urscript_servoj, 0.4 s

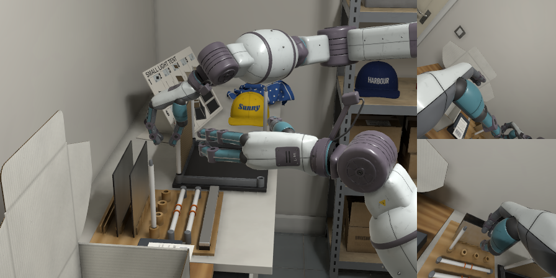R joints 75 56 -65 99 38 -72 62, 794 -356 1057, 10 -4 -99, 95 -29 11, 19, tips 22 39 154, 33 78 155, 9 78 155. L joints 26 21 -3 133 40 -58 87, 634 106 1258, 38 -92 -10, -92 -39 6, 119, tips 21 13 152, 30 -130 154, 6 -130 154. Torso joints 546. Base. Camera 724 1174 1685, -3 -92 -38, -100 3 -1
servoj([1.3113, 0.9739, -1.1348, 1.7352, 0.6688, -1.2558, 1.0741]) # right
rq_move(215) # right
set_thumb([0.022, 0.039, 0.154]) # right
set_index([0.033, 0.078, 0.155]) # right
set_middle([0.009, 0.078, 0.155]) # right
servoj([0.4608, 0.3688, -0.0510, 2.3274, 0.6895, -1.0191, 1.5205]) # left
rq_move(0) # left
set_thumb([0.021, 0.013, 0.152]) # left
set_index([0.030, -0.130, 0.154]) # left
set_middle([0.006, -0.130, 0.154]) # left
set_torso([0.546])
set_base([0.000, 0.000, 0.0000])

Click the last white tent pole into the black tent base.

servoj([1.3336, 0.8540, -1.1471, 1.6617, 0.6211, -1.2904, 1.0943]) # right
rq_move(214) # right
set_thumb([0.022, 0.038, 0.154]) # right
set_index([0.034, 0.079, 0.155]) # right
servoj([0.4595, 0.3690, -0.0512, 2.3274, 0.6903, -1.0179, 1.5196]) # left
set_base([0.000, 0.000, -0.0001])
